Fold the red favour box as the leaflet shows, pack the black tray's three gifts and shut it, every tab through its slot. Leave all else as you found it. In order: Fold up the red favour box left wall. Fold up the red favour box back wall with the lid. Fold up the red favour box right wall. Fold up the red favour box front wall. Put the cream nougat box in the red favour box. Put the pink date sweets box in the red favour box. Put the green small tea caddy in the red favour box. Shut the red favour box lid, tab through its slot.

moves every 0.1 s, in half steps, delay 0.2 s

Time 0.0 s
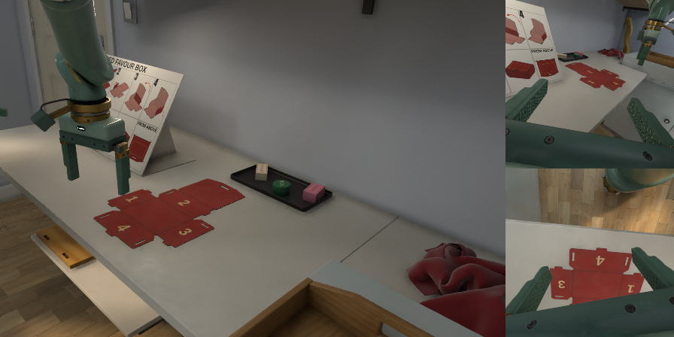C523 R431585416499600500409499541110e438482362 L343578483599507488487504401110e223585461

hold
B501496495
B503486483
B505474468
B508463453
B509453442
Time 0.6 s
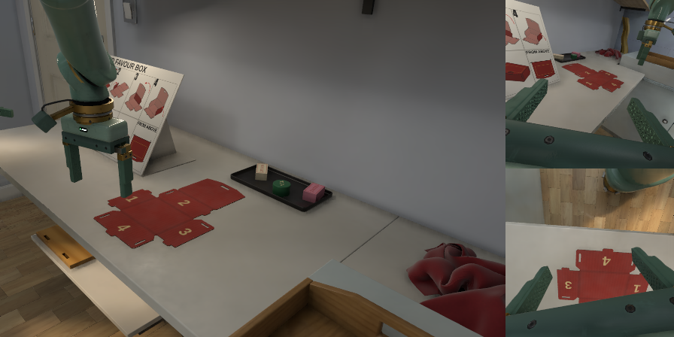C523 R438585409500600500411500546110e442482354 L353578480598507483482504402110e233585465

B509448435
B510445432
B510447434
B509452440
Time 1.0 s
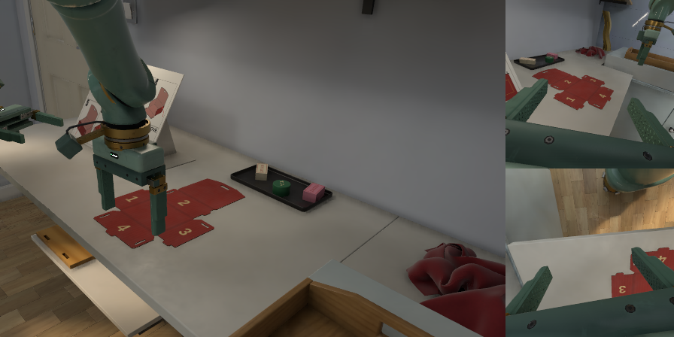C523 R460585378500600500421499562110e454482324 L391578465593507464464504407110e270585473

B508460451
B506471465
B503484480
hold
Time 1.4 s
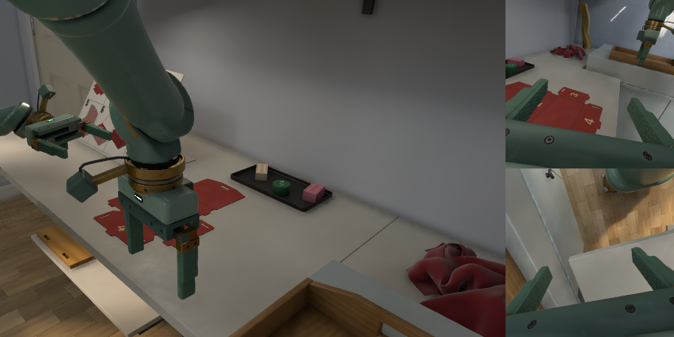C523 R474585352499600501432499573110e459482299 L419578448587507450450504413110e299585474

hold
R497498501
hold
hold
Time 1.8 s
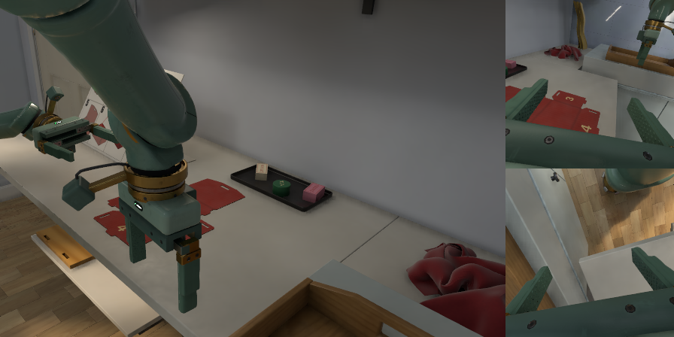C523 R474585350500600500433500574110e459482297 L420578447586507449449504414110e302585474

hold
hold
hold
hold
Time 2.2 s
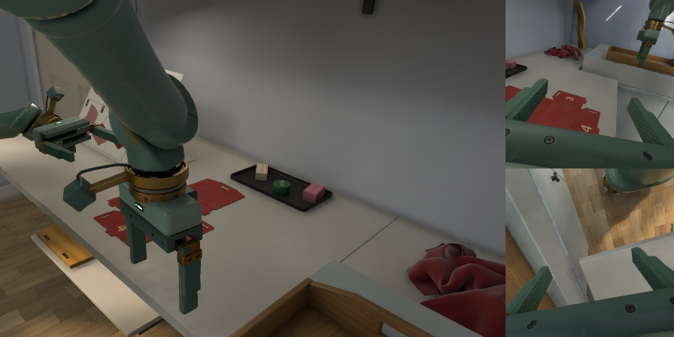C523 R474585350500600500433499574110e459482297 L420578447586507449449504414110e302585474

hold
L502500501503500499500
L506500502505498498500
L509500504510496497500
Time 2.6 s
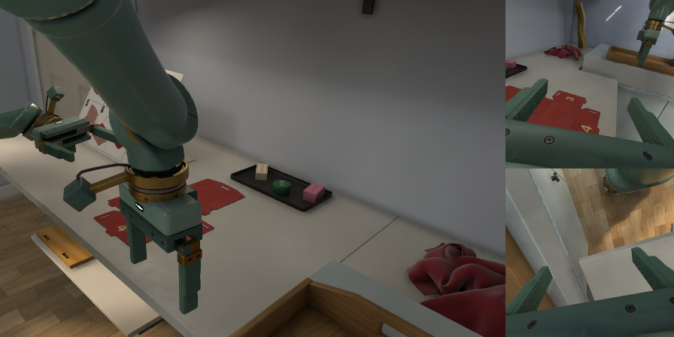C523 R474585350500600500433499574110e459482297 L420578447586507450449505414110e302585474

L513500505513496494500e510498508
L517498507516496492500e511498511
L520498508522494489500e514500512
L523496507526492489500e517500511
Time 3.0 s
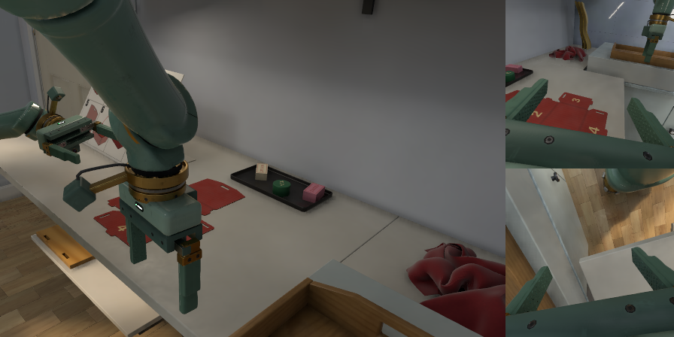C523 R474585350500600500432499574110e459482297 L423578448588508453452515414110e304585475

L526490510529490486500e519498512
L529484509533492483500e522498515
L529482508536492480500e526498517
L529476508538492476500e526498517
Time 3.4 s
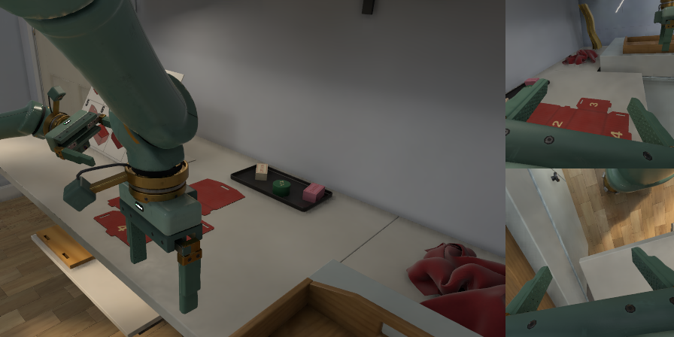C523 R474585350500600500432499574110e459482297 L430576450592508461462543418110e308585478

L529468503542492472500e527496518
L529462499545494469500e530494521
L527456492547496465500e532492522
L524450484550496462500e534490522
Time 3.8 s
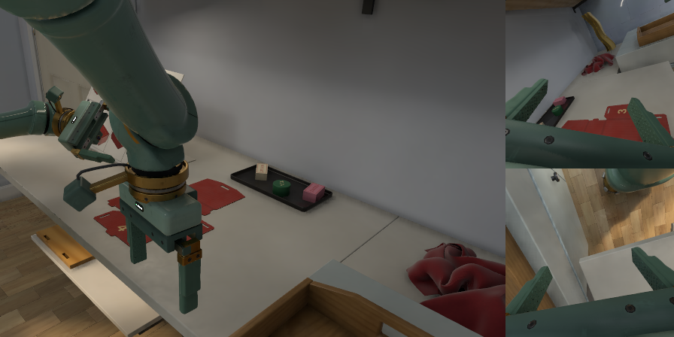C523 R474585350500600500433499574110e459482297 L437569451594498467479574436110e315584482

L517444474551498458500e536486523
L510442465555504455500
L503446454557506454500
L495450442559510450500
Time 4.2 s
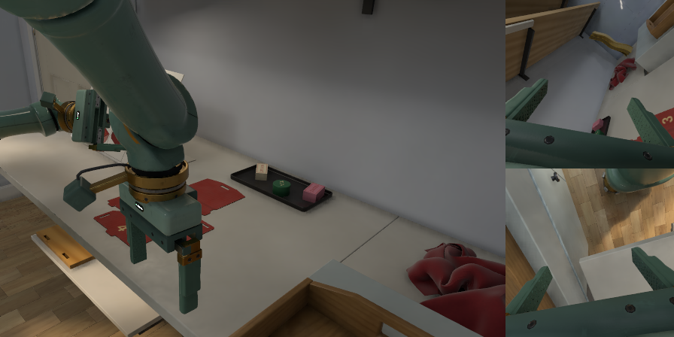C523 R474585350500600500432500574110e459482297 L440558445592483464504594466110e323581488

L486456432560514449500e538474528
L479468425561518449500e539472526
L469484416563522450500e537470526
L461500415565526451500e537466526
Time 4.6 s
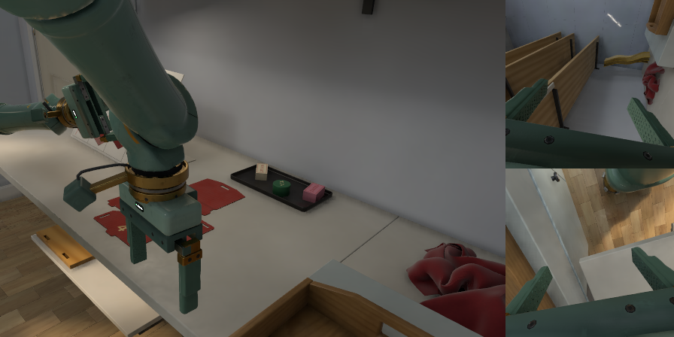C523 R474585350500600500432500574110e459482297 L437549429576470442544589512110e331577493

L456518417566528453500e536464528
L453538425570530455500e537462526
L451556435571532457500e533458524
L452572448572534460500e534456522
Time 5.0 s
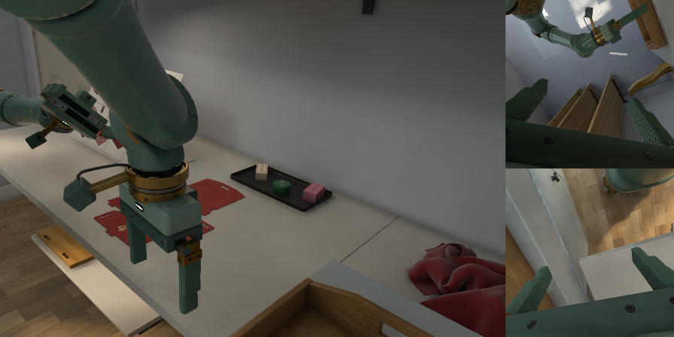C523 R474585350500600500433499574110e459482297 L429552413555480419573558535110e339570498

L452584463571536462500e537454521
L457594478573538463500e541450521
L464596494577540464500e549444518
L471598514579542465500e552438515
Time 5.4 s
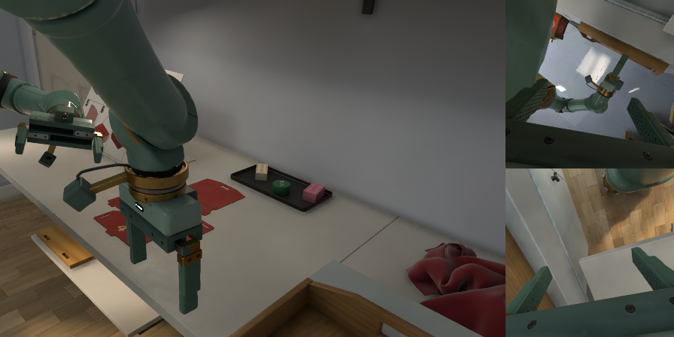C523 R474585350500600500433499574110e459482297 L418570404530515406594512532110e346561502

L481596536581544466500e556434512
L492588557582544468500e558430506
L506578576582540473500e553428502
L517564591579534476500e548428498
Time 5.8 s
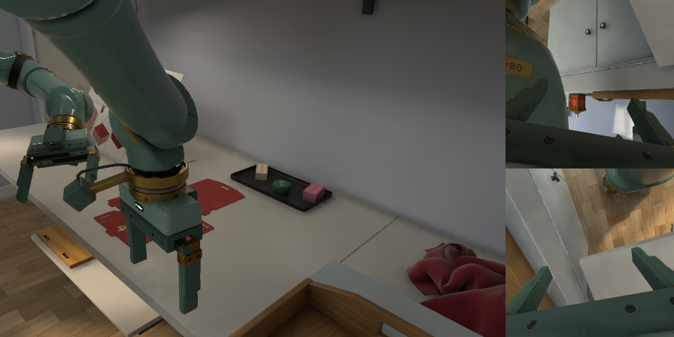C523 R474585350500600500433499574110e459482297 L414591411512562423597476496110e357548504

L524548602576530477500e543430496
L530530607571526479500e535436495
L535514605566522481500e532436491
L535500600561518483500e528440490
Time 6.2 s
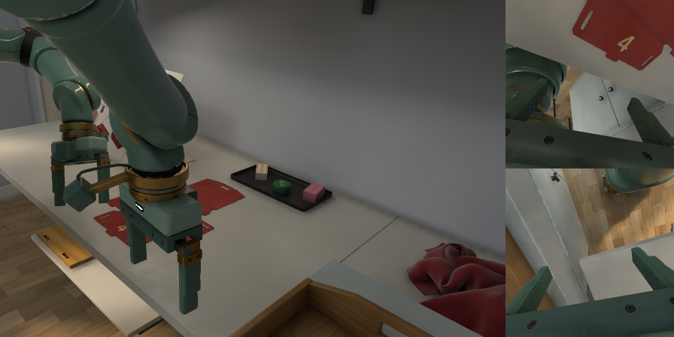C523 R474585350500600500433499574110e459482297 L419603432513593465586472458110e366533504

L536490592555514486500e524448488
L534482583548512487500e520454487
L529478572541510489500e515458489
L524476559534506490500e513468488
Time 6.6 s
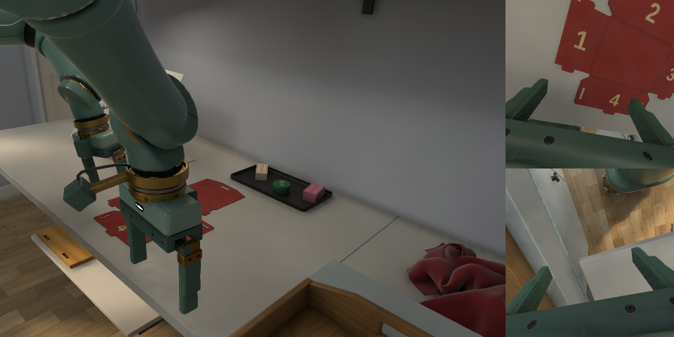C523 R474585350500600500432499574110e459482297 L426602453522598503577485438110e370522502

L521478545529506492500e510474491
L516482535522504494500
L511488522515502495500
L504492510
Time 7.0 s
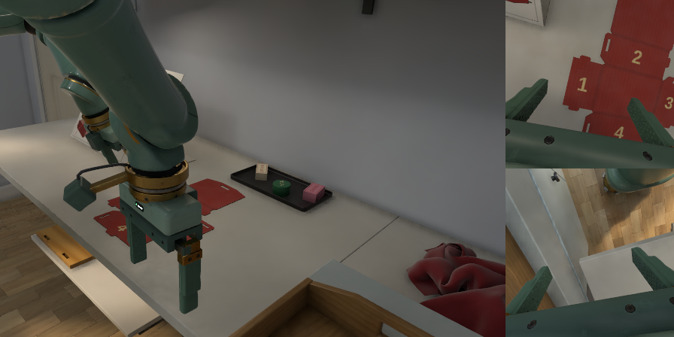C523 R474585350500600500432499574110e459482297 L431598465529593524573495432110e372516500

hold
hold
hold
hold
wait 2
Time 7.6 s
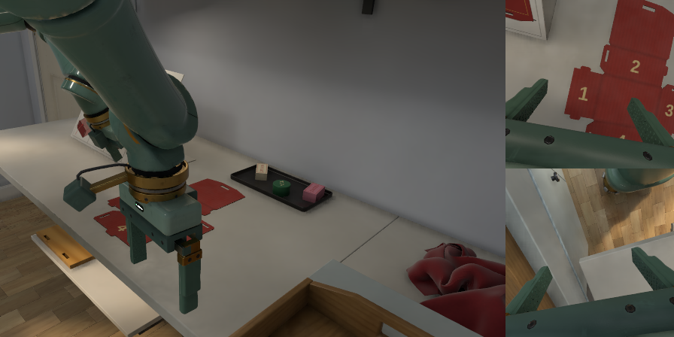C523 R474585350500600500433499574110e459482297 L432597465529592526573496432110e372515500

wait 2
R500500500500504500500
R500502500502510501500 L498498499
R501506503504516501500e501514487
R503508503506524500500e500528478
R504510506506532500500e503532477
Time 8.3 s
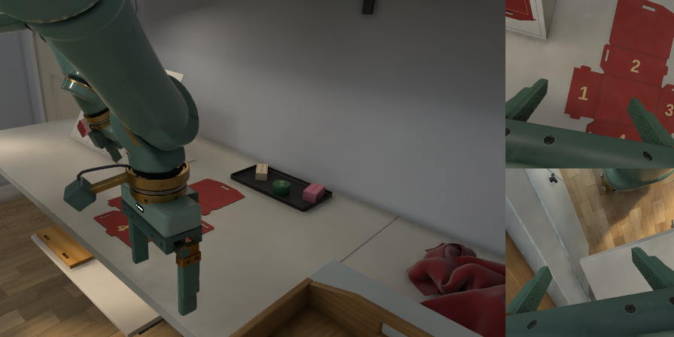C523 R475586350499600502438498578110e460484296 L432597465529592526573496432110e372515500

R503514508507538503500e505538476
R502516512509544506500e506546474
R502520516510550506500e508552475
R502524522510556508500e513560479
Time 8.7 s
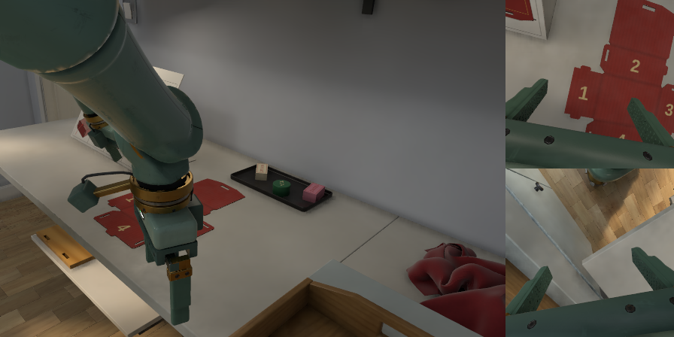C523 R475589352498600508463492592110e460492290 L432597465529592526573496432110e372515500

R500526528509558510500e516566483
R497528533510562513500e515572484
R497530540509564515500e518576492
R493530549508566516500e523582503
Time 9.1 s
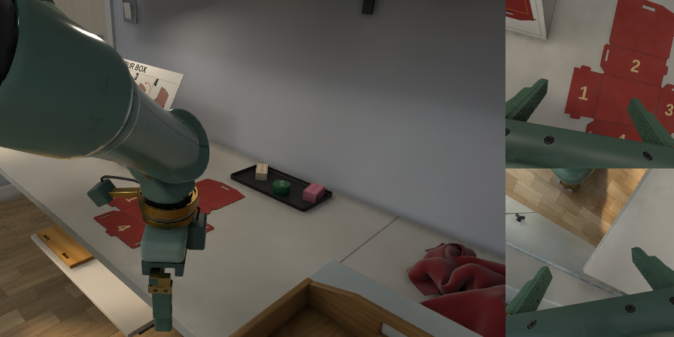C523 R476595358495598517508484598110e464507286 L432597465529592526573496432110e372515500

R492530557508566518500e527580513
R491528565505566519500e533576524
R486526572503564520500e538578535
R482524577502564522500e536574545
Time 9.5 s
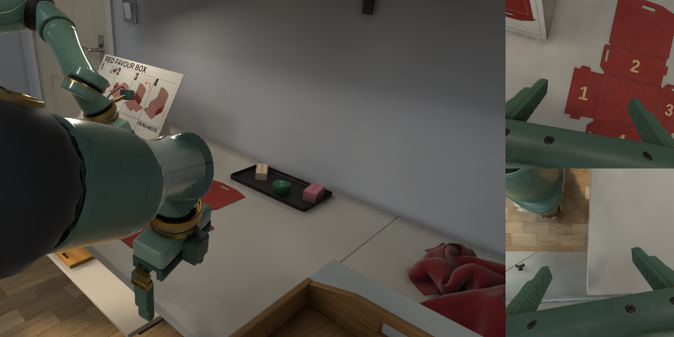C523 R474601371492597525557484581110e470525289 L432597465529592526573496432110e372514500

R482518581501562520500e538562556
R480514582497560518500e540556568
R478508586496558516500e539548574
R476504585497556514500e537534584
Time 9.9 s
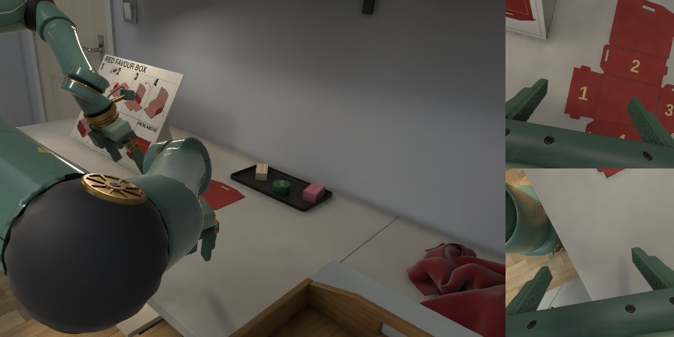C523 R470606389489595529589497546110e478540302 L432597465529592526573496432110e372515500

R477500584496554511500e536522588
R479496578495552507500e532512591
R481494574497550503500e527504588
R482490571498550499500e522494591
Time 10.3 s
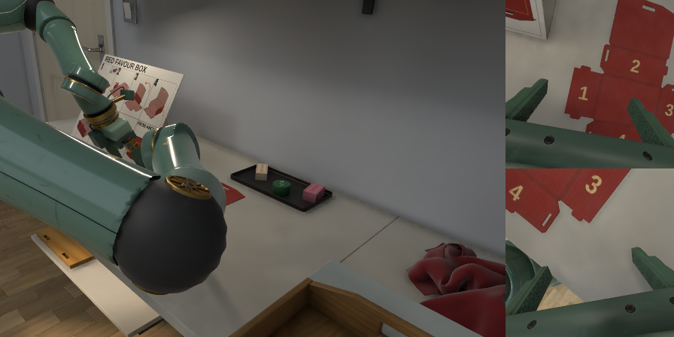C523 R465606407493596528600506506110e486545321 L432597465529592526573496432110e372515500

R485486565499548497500e518486589
R487486559501544496500e513480585
R489484554503540493500e509474579
R493482549506538491500e505470573
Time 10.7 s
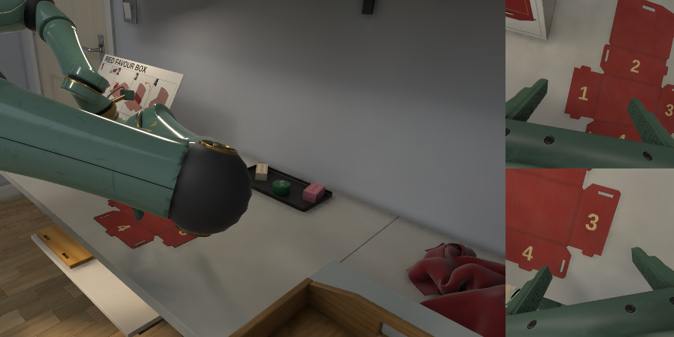C523 R462604422504596528595505470110e490543341 L432597465529592526573496432110e372515500

R496484542506534491500e500470565
R497484535507532492500e497474557
R498484532507528492500e497472551
R498486525507522492500e495474543
